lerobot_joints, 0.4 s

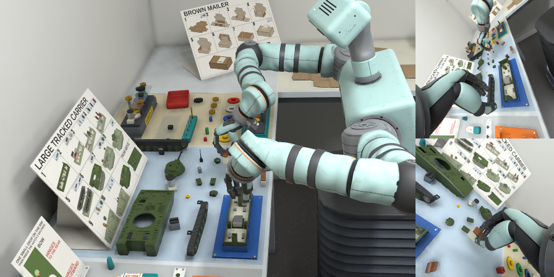R joints 105 33 -73 116 106 -130 157, 467 21 110, 0 0 -100, 99 -16 0, 10, tips 13 29 104, 18 52 105, 4 51 105. L joints 96 124 -73 122 157 -72 -23, 394 349 204, 0 0 -100, -53 85 0, 26, tips 13 -20 104, 18 -59 105, 4 -58 105. Torso joints 149. Base. Camera 273 1260 919, 17 -84 -52, -99 -14 -9
{"right_j1.pos": 104.6, "right_j2.pos": 33.1, "right_j3.pos": -72.8, "right_j4.pos": 115.5, "right_j5.pos": 106.4, "right_j6.pos": -129.9, "right_j7.pos": 157.0, "right_grip.pos": 12, "right_thumb_x.pos": 13.3, "right_thumb_y.pos": 29.3, "right_thumb_z.pos": 104.1, "right_index_x.pos": 17.9, "right_index_y.pos": 51.8, "right_index_z.pos": 104.9, "right_middle_x.pos": 3.9, "right_middle_y.pos": 51.2, "right_middle_z.pos": 105.0, "left_j1.pos": 96.3, "left_j2.pos": 123.8, "left_j3.pos": -73.5, "left_j4.pos": 122.1, "left_j5.pos": 156.6, "left_j6.pos": -72.4, "left_j7.pos": -22.8, "left_grip.pos": 32, "left_thumb_x.pos": 12.9, "left_thumb_y.pos": -20.0, "left_thumb_z.pos": 104.1, "left_index_x.pos": 17.6, "left_index_y.pos": -58.8, "left_index_z.pos": 105.4, "left_middle_x.pos": 3.5, "left_middle_y.pos": -58.4, "left_middle_z.pos": 105.4, "t1.pos": 148.7, "forward.pos": 0.0, "left.pos": 0.0, "turn_left.pos": 0.0}

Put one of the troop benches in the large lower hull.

{"right_j1.pos": 105.0, "right_j2.pos": 32.3, "right_j3.pos": -73.1, "right_j4.pos": 114.8, "right_j5.pos": 106.6, "right_j6.pos": -130.0, "right_j7.pos": 157.1, "right_grip.pos": 0, "right_thumb_x.pos": 14.1, "right_thumb_y.pos": 39.5, "right_thumb_z.pos": 100.7, "right_index_x.pos": 17.6, "right_index_y.pos": 46.0, "right_index_z.pos": 103.2, "right_middle_x.pos": 4.1, "right_middle_y.pos": 47.9, "right_middle_z.pos": 103.6, "left_j1.pos": 96.2, "left_j2.pos": 124.1, "left_j3.pos": -74.2, "left_j4.pos": 121.6, "left_j5.pos": 157.1, "left_j6.pos": -72.4, "left_j7.pos": -24.1, "left_grip.pos": 33, "left_thumb_x.pos": 12.7, "left_thumb_y.pos": -20.0, "left_thumb_z.pos": 104.6, "left_index_x.pos": 17.8, "left_index_y.pos": -59.2, "left_index_z.pos": 105.6, "left_middle_x.pos": 3.5, "left_middle_y.pos": -58.6, "left_middle_z.pos": 105.5, "t1.pos": 148.8, "forward.pos": 0.2, "left.pos": 17.9, "turn_left.pos": 0.0}
